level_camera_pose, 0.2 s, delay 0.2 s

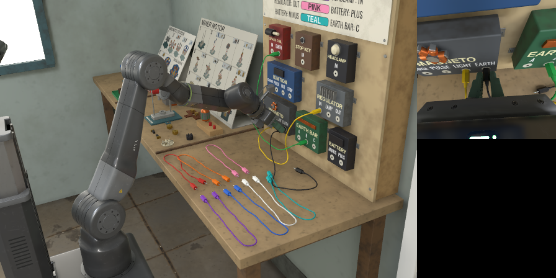R 220 637 1435, 65 70 30, 42 0 -91, 13. Base. Camera 1541, -3 42 91, 100 6 0
R555659609565570530542500409013 B500500500

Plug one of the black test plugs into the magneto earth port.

R555659609566569531542500409028
